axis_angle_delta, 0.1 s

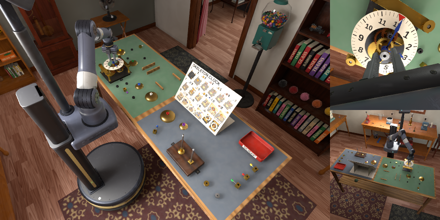R 412 423 152, 0 0 -100, 68 -74 0, 27. Base. Camera -60 -873 1099, 39 51 -77, 79 -61 -1

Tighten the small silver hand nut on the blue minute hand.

position: 0.0 0.0 0.0; rotation: -0.01 -0.01 1.00 28.0
base: 0.0 0.0 0.0
